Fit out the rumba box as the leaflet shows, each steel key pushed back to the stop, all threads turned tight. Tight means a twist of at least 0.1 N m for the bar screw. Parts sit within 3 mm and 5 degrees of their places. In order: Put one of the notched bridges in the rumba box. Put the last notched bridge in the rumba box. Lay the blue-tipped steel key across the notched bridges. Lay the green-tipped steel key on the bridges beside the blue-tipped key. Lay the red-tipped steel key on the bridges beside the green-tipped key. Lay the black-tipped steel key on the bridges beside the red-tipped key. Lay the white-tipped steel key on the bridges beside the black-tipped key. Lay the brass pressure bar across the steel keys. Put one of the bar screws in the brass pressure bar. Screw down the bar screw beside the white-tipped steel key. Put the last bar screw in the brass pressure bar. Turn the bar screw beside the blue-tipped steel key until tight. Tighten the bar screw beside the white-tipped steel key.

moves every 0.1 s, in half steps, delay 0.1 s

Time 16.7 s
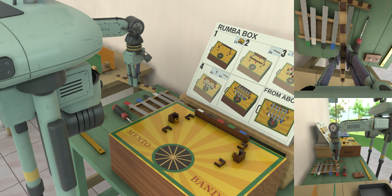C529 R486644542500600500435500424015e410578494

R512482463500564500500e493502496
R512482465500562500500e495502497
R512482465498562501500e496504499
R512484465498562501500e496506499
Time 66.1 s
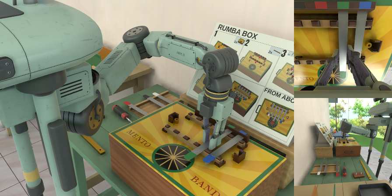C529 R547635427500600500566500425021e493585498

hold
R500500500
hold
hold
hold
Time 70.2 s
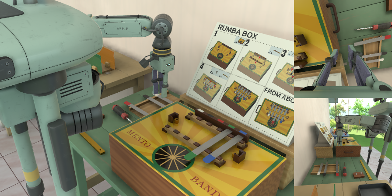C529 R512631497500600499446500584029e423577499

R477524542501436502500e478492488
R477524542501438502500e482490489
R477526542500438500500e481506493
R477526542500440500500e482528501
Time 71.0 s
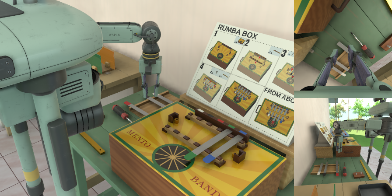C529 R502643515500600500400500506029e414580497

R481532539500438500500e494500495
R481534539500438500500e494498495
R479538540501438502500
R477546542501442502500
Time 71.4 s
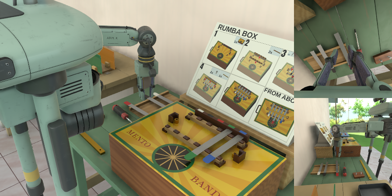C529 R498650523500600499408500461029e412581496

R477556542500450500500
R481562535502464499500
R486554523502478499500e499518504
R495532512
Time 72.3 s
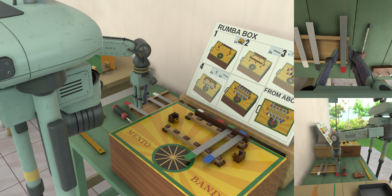C529 R493664532500600500427500431029e412587497

R500528500
R499518498
hold
hold
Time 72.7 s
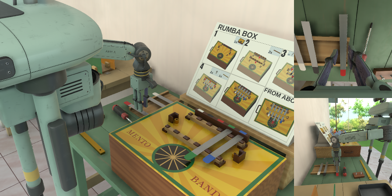C529 R493668532500600499427500432029e412589498

R501500502
hold
hold
hold
R499512498
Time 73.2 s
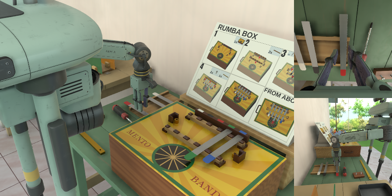C529 R493668532500600500427500432029e412589498

R501524498
R501528498
R500524500
R500514500
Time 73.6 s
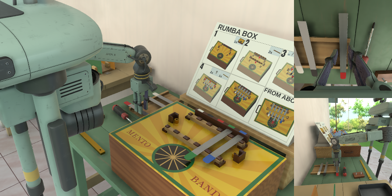C529 R493672532500600500427500432029e412591498

hold
hold
R500500500500500500471
hold
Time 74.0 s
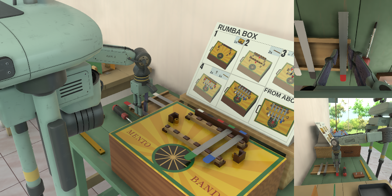C529 R493674532500600500427500432029e412593499

hold
hold
hold
hold
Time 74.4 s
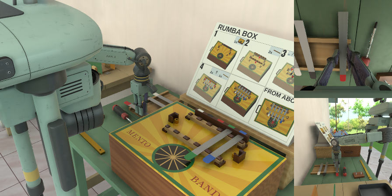C529 R493674532500600500427500432022e412593499

hold
hold
R500496500
R499478498
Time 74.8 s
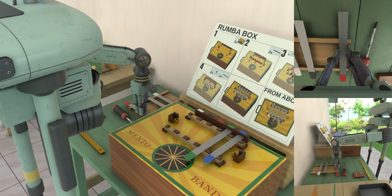C529 R493674532500600500427500432021e412593499

R501456496500502500500e496474493
R504438484500514500500e497462490
R506430473500528500500e494462487
R508432464500544500500e494468487
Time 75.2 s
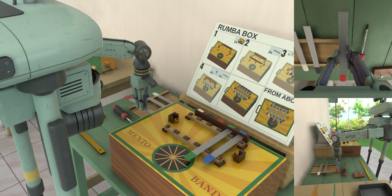C529 R494664530500600500423500437021e411588497

R509438460500558500500
R509448460500564500500
R507458462500562500500
R507460462498562501500e499490496
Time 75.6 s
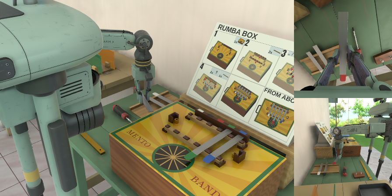C529 R496652521500600500403500474021e409583495

R507462462499562502500e501488498
R509462462500564500500e499492498
R509464462500564500500e500498500
R509464460500564500500e500498500
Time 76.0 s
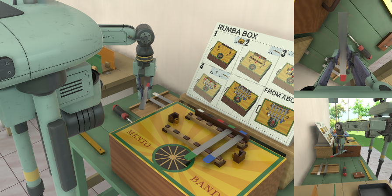C529 R497643513500600500402500520021e409581494

R508466458500564500500e502502501
R509466460498564501500e505500503
R511468459498562501500e510500505
R511468459500562500500e512502507
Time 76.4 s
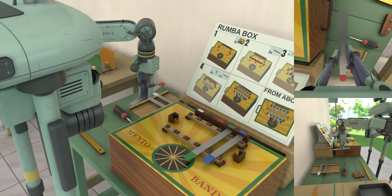C529 R499636505500600500422500563021e409581494

R512468457500564500500e513504509
R512468457500564500500e516504510
R514470456500564500500e521506513
R516472456498564501500e526506515
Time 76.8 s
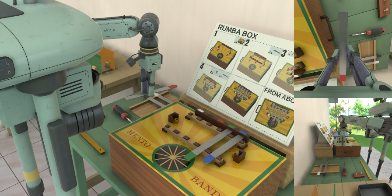C529 R502629495500600501459499591021e412581496

R518474455498564501500e530506516
R520476456500562500500e532506517
R520476454500564500500e532486509
R520478456500562500500e526472503
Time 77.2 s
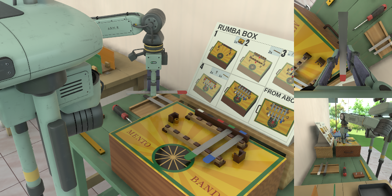C529 R506624486500600500506500600021e418583499

R522480456500562500500e531482507
R523482453498564501500e542496514
R524484455498564501500
R526484455500564500500e551504518
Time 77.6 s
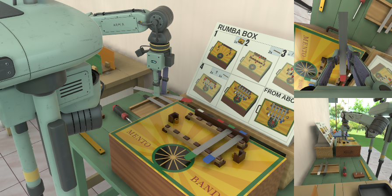C529 R510619476499600500550500586021e425579501

R528486454500564500500e543480506
R528488454500564500500e545478503
R528490456499562498500e553498509
R530492455498562499500e560510513
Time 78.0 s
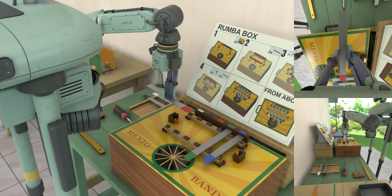C529 R516617466499600501584500554021e436577503

R532496455498564501500e567512513
R532496455500564500500e570512510
R533498457500562500500e559492501
R533500457499562498500e550480493
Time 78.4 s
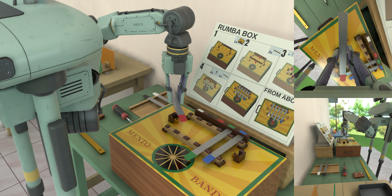C529 R523616457500600500600500509021e450579506

R532500455499564498500e557492495
R531502457499562498500e566512499
R535506456500564500500e573518499
R537512451500564500500e577518493
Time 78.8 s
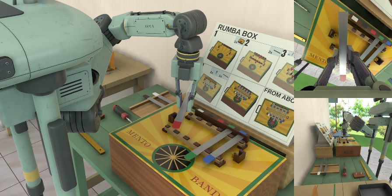C529 R530616447500600500593500463021e462577505

R539520449500560500500e567500486
R535536450500550500500e554490484
R531548457499536498500e545502489
R518550476498520499500e527520498
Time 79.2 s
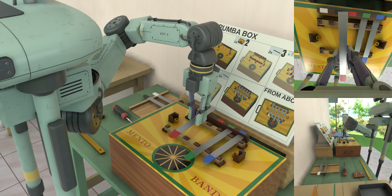C529 R538622437499600501571501429021e477578502

R508544491e511522503
R501526498
R500506500500500500500
hold
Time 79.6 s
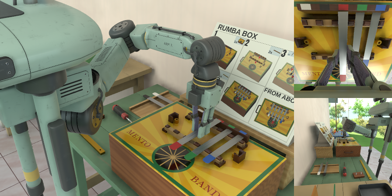C529 R540630435500600500567500425021e481581502

hold
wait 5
R499510498501500498500
R499522498
R500526500501502498500
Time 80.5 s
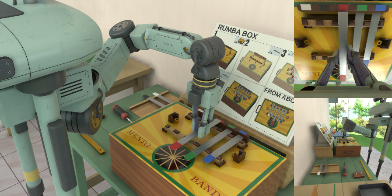C529 R540630435500600500567500425021e481581502

R501522502
R504512505
R506504505
hold
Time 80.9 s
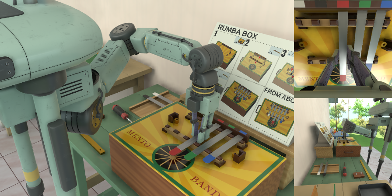C529 R540635435501600501566500425021e481584503

hold
R501500502
hold
R501500502502498499510
R501500502502498499508
hold
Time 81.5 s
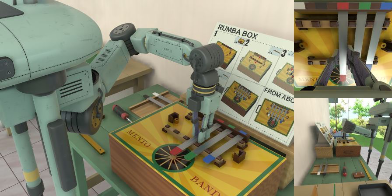C529 R540635435501600501566500425021e481584503

hold
R500498500
R499482498e499486496
R498462501e494478495
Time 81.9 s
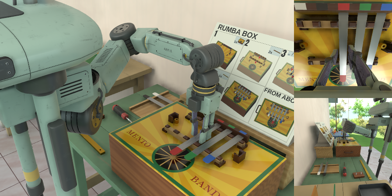C529 R541634436501600501566500425029e481584503

R496444514500494500500e483476499
R492440530498484501500e469474501
R486450550498468501500e449476505
R482464564500452500500e437478506
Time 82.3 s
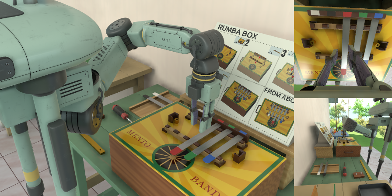C529 R540624438501600501570500429029e478579502

R482478566500442500500e435484507
R483486562500438500500e440480501
R485494555501440502500e446482500
R485496555501438502500e449480497
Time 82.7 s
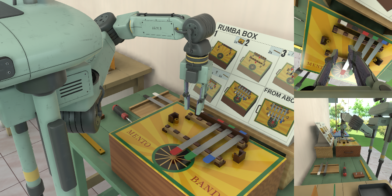C529 R536619452501600501592499461029e464575504

R485498553500438500500e451484496
R485500553500438500500e450484494
R485502555500438500500e454484493
R485502555500438500500e458486492
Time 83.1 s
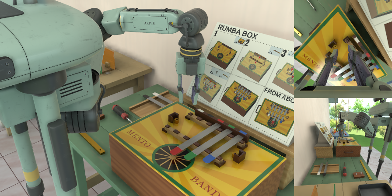C529 R533618463500600501600500507029e453571503

R485504555500438500500e465506500
R485506553500438500500e473522506
R487508552500438500500e469510501
R487510552501438502500
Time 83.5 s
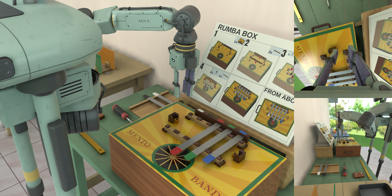C529 R529619475500600501586500551029e445572503

R485510555501438502500
R485512553500438500500e470488490
R487512552502438499500e474504497
R487514552502438499500e481524506
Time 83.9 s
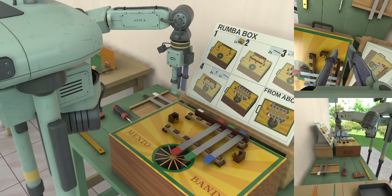C529 R526621486499600500554501584029e438571502

R488516552500440500500e482514501
R487516554500438500500
R487516552500438500500
R488518550500438500500
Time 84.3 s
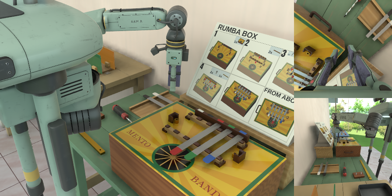C529 R524624498499600500511500599029e434573502

R487520552502436499500e485522505
R488520550502438499500e490526507
R488522552500438500500e490514503
R488522550500438500500e491498497
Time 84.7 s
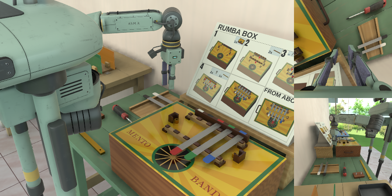C529 R521628508500600500466500594029e431577502

R488522550500438500500e491498497
R488522550502438499500e493498498
R488524550502438499500e498498499
R488526550500436500500e498500499
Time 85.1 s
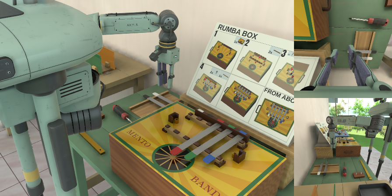C529 R518633519500600499427500569029e430577502

R489526547500438500500e500502500
R489526547500438500500e500500500
R489526547502438499500
R489528547502438499500
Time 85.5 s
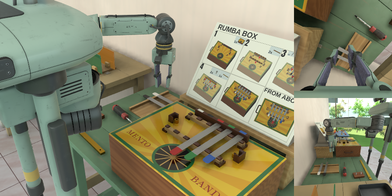C529 R516639529500600499404500529029e430577502

R489532547500438500500
R489532545500436500500
R490534543501438502500e509504503
R490538543502438501500e510508505
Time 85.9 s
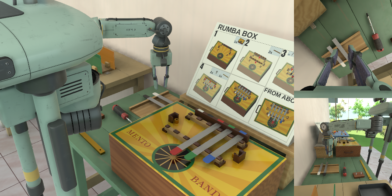C529 R513645539500600499402500483029e431579503

R489546547502442499500e509516508
R487556548502446499500e509524510
R489564541500460500500e512530511
R494562527500476500500e509530510
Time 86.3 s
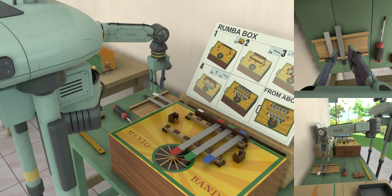C529 R511655549500600500418500443029e433583505

R498540513502488499500
R499514504
hold
hold
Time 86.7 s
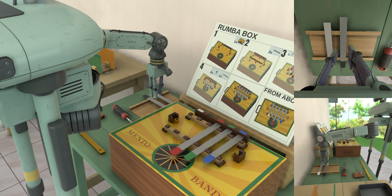C529 R510664553500600500425500433029e434587506

R500516500
R500530500
R500524500
hold
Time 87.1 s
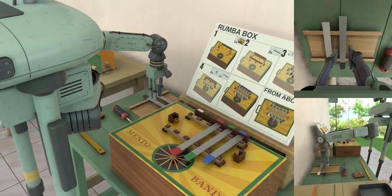C529 R510667553500600500425500433029e434589506

R500500500
hold
hold
R502512499
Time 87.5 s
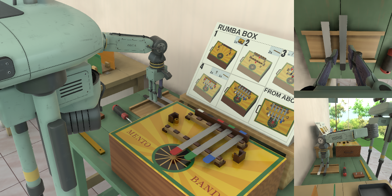C529 R510668553500600500425500434029e434589506

R504524499498500501500
R502530499
R500526500
hold
